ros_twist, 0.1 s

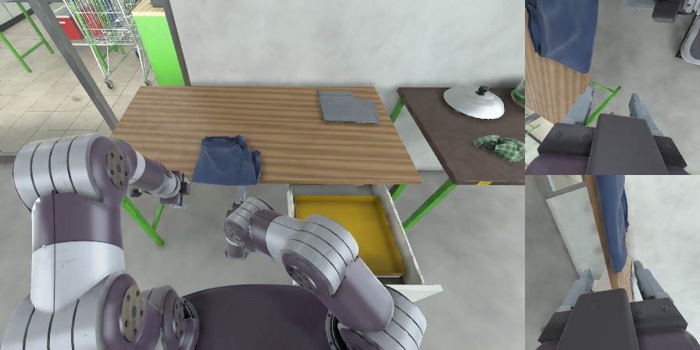R 505 77 220, 98 -1 -22, 22 0 98, 75. L 443 258 334, 40 0 -92, -92 0 -40, 66. Base. Head 0 52. Camera 17 2 976, 62 0 -78, 0 -100 0

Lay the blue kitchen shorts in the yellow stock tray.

right_twist: {linear: {x: 0.000, y: 0.000, z: 0.000}, angular: {x: 0.00, y: 0.00, z: 0.00}}
right_gripper: {position: 0.075}
left_twist: {linear: {x: 0.063, y: 0.104, z: -0.085}, angular: {x: 0.45, y: -0.22, z: 0.14}}
left_gripper: {position: 0.066}
cmd_vel: {linear: {x: 0.000, y: 0.000}, angular: {z: 0.00}}
head: {pan: 0.00, tilt: 0.00}
